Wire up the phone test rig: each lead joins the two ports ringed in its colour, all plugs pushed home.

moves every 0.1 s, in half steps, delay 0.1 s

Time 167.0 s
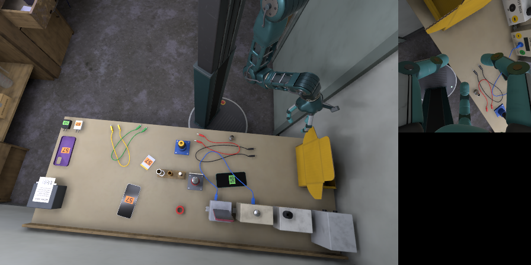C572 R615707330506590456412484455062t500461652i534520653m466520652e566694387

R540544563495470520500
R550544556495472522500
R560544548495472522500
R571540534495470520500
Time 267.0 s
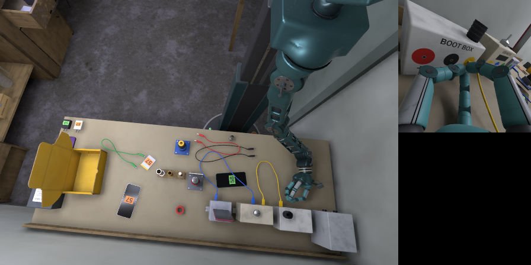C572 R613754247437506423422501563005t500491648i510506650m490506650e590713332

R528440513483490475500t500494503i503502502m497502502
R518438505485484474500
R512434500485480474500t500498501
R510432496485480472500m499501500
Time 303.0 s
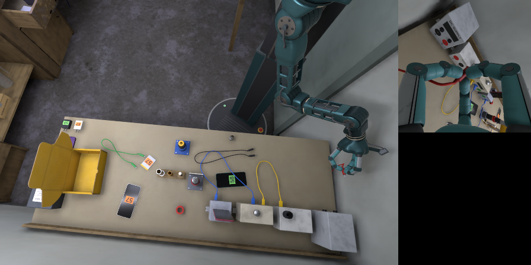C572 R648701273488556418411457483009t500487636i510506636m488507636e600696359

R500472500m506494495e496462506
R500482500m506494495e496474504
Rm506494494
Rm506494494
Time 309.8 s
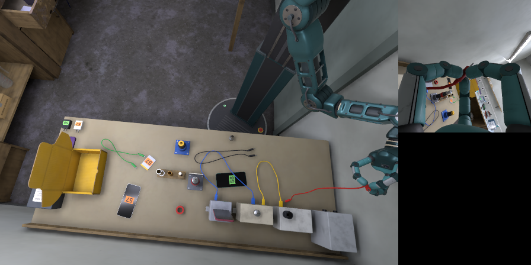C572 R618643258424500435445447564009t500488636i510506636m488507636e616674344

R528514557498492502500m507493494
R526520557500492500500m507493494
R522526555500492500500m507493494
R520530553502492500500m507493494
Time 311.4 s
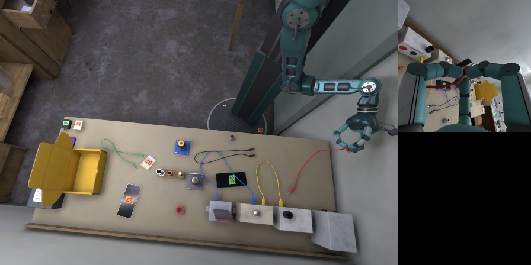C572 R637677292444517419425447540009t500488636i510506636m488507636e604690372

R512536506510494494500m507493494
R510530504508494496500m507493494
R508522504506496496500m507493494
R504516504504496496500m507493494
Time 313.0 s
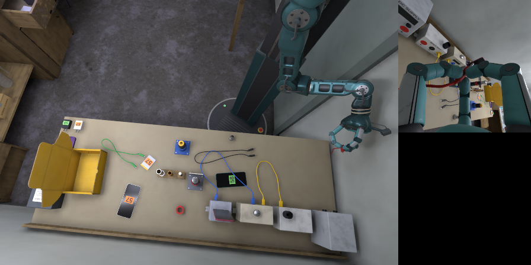C572 R641688294451527417420449531009t500488636i510506636m488507636e601691373

Rm507493494
Rm507493494
Rm507493494
Rm507493494
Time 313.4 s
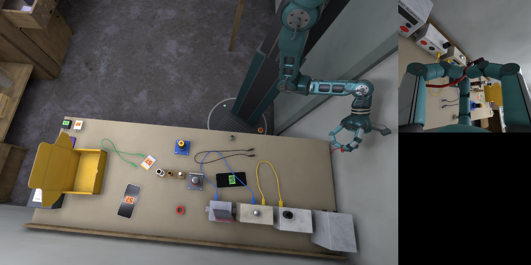C572 R641688294451527417420449531009t500488636i510506636m488507636e601691373

Rm507493494
Rm507493494
Rm507493494
Rm507493494
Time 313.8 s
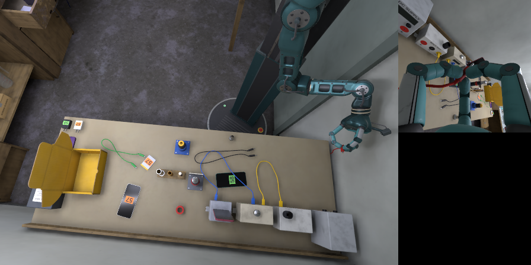C572 R641688294451527417420449531009t500488636i510506636m488507636e601691373

Rm507493494
R498498498m507493494
R498494492m507493494
R496488486500502500500m507493494
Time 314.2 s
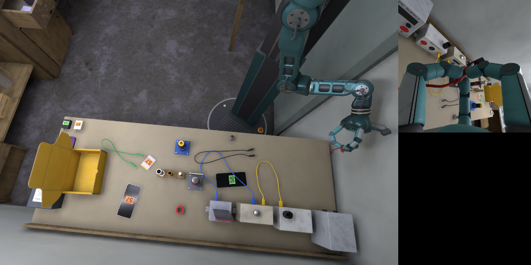C572 R640688294451527417420449531009t500488636i510506636m488507636e601691373

R495482480498504500500m507493494
R493478474498504502500m507493494
R491474466498504502500m507493494
R489470460496506502500m507493494
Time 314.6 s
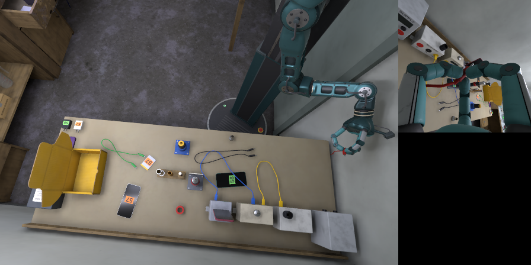C572 R639685289449526418421449533009t500488636i510506636m488507636e603690371

R488464454496508502500m507493494
R484460453496508502500m507493494
R482460451496506500500m507493494
R480464451496506502500m507493494
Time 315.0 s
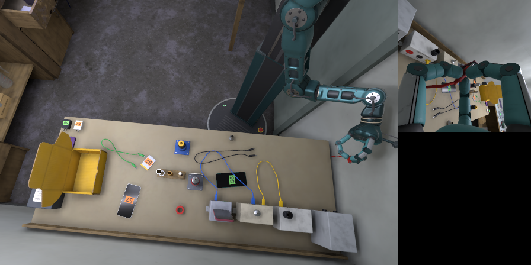C572 R637677280444523420424449539009t500488636i510506636m488507636e607687365

R478466449496508502500m507493494
R474468449496510502500m507493494
R472472449496510502500m507493494
R468474451496508502500m507493494
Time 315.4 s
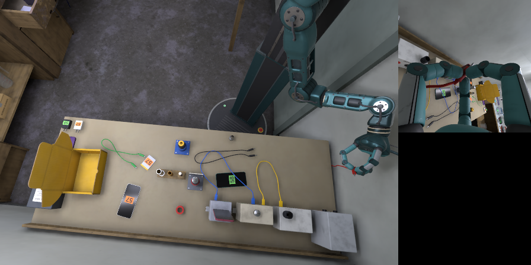C572 R632670269439520423427449545009t500488636i510506636m488507636e610683357

R466476451496508502500m507493494
R464478451496510504500m507493494
R462480451496510504500m507493494
R460484451498510502500m507493494
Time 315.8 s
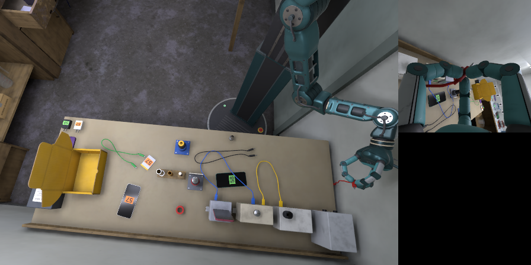C572 R625664258433516427431449551009t500488636i510506636m488507636e611680350

R458486453498510502500m507493494
R454490456498510502500m507493493
R452492456496508502500m507493493
R452492456496508502500m507493494
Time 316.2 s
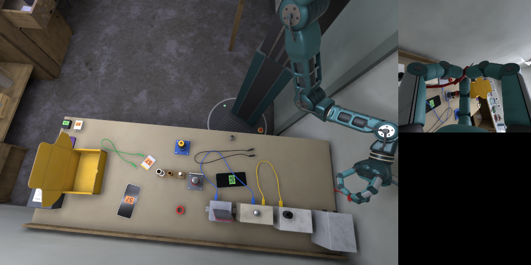C572 R615661248427514433437448558009t500488636i510506636m488507636e610676343

R453494458498508502500m507493494
R453496460498508502500m507493494
R457498465498508502500m507493494
R463500471500506502500m507493493
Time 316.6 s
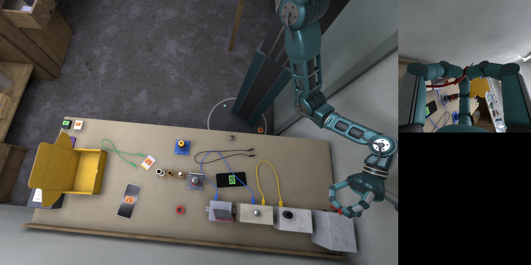C572 R605660239423511437441448563009t500488636i510506636m488507636e607673336

R469498477500504502500m507493493
R473498481m507493494
R482500487498502500500m507493494
R488500492m507493494
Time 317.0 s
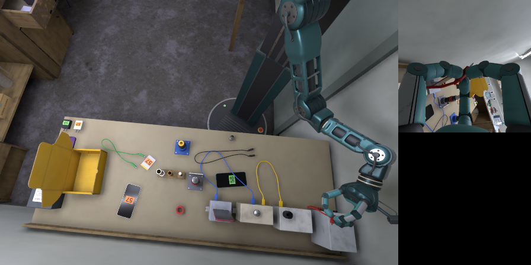C572 R598660233421510440445448565009t500488636i510506636m488507636e605671333

R496500496m507493493
Rm507493493
Rm507493493
Rm507493494
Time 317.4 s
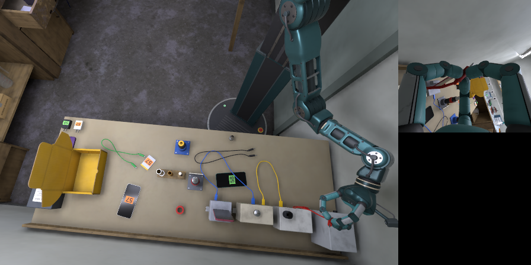C572 R596660232420510441445448566009t500488636i510506636m488507636e604671332

Rm507493494
Rm507493494
R500500504m507493493
R502500512m507493493
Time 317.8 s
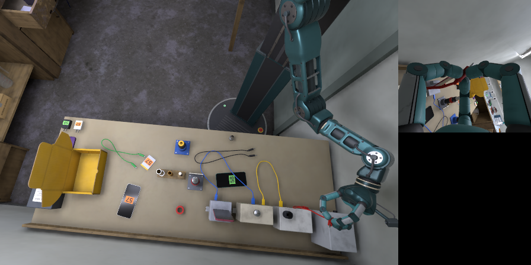C572 R597660232420510440445448566009t500488636i510506636m488507636e605671332

R505498520500498502500m507493493
R507498528m507493494
R511498536500496500500m507493494
R513498544500496500500m507493494
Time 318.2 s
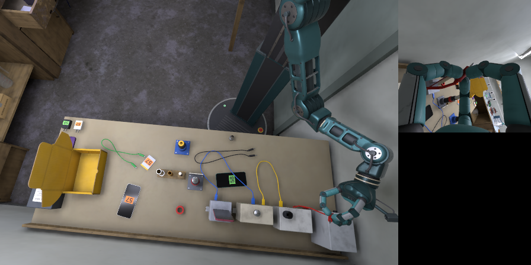C572 R597660236421509440445448565009t500488636i510506636m488507636e604673335

R516498551500496502500m507493493
R518498559500494502500m507493493
R520498563500492502500m507493493
R522498565500492502500m507493494
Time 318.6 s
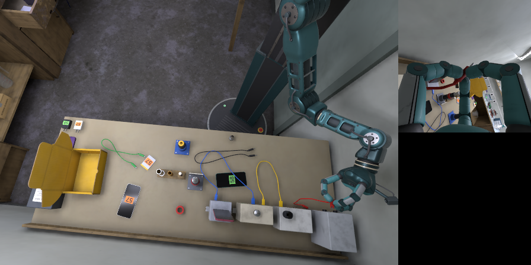C572 R601659246423509436442448562009t500488636i510506636m488507636e604679342

R526500563500492502500i499499500m508492493
R528500561500492500500t500507495i498498499m508491492
R528500559498492500500i497497498m509491491
R530502559500490500500t500505496i500499500m507493493
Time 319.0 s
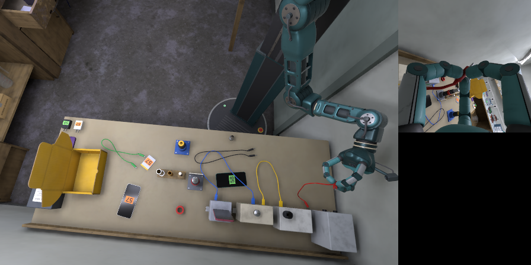C572 R607659260428508431438447558009t500488636i510506636m488507636e603684352

R530504561500490500500m507493494
R530506561500490500500i501500501m507493493
R530506559502488498500i501500501m507493493
R532506559504488498500i500500501m507493493
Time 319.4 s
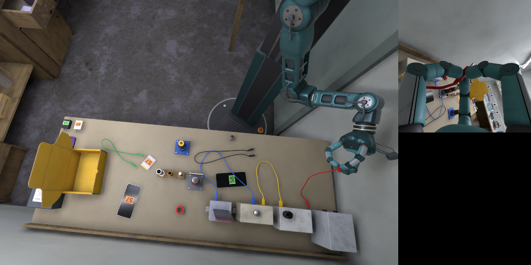C572 R613660273434508425434447553008t500488636i509505635m488507636e602688361

R532508559504490498500m507493493
R530510557504490498500m507493493
R530514557504488496500m507493493
R532516555504488496500i500499500m507493493
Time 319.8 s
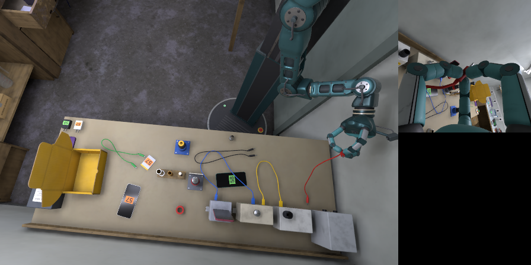C572 R620662286441511420428447545009t500488636i510506636m488507636e601690368

R532520553506488496500i500499500m507493493
R532524549508488496500i500499500m507493493
R533530543508488496500i500499500m507493493
R537534537510488496500i500499500m507493493
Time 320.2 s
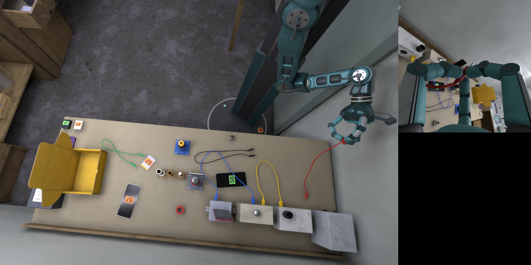C572 R627666297449516415423448536009t500488636i510506636m488507636e599692374

R539538531512486494500i500499500m507493493
R541540525512484494500i500499500m507493493
R541542515512484494500i500499500m507493493
R540542503512484494500i500499500m507493493
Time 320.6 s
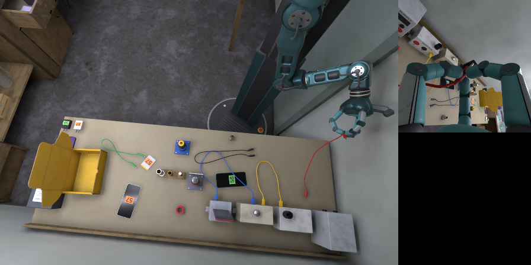C572 R636674304459525412418449524009t500488636i510506636m488507636e597692377

R538542493514482496500i500499500m507493493
R535540481516480495500i500499500m507493493
R531538471516480493500t500506496i499499500m507492493
R527536463516480493500t500506495i498498499m508492492
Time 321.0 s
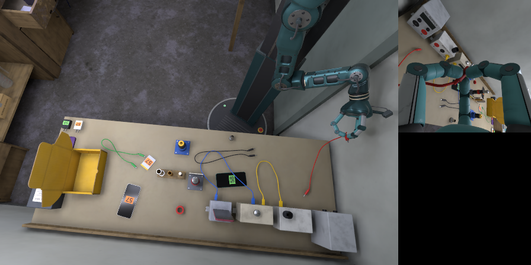C572 R645684303472535411414450507009t500488636i510506636m488507636e596693377

R521534459514482496500t500507494i497498498m509491491
R515528457512484496500t500506495i498498499m508492492
R511524462512486498500t500505497i499499500m507492493
R509518468510488498500i501500501m507493493
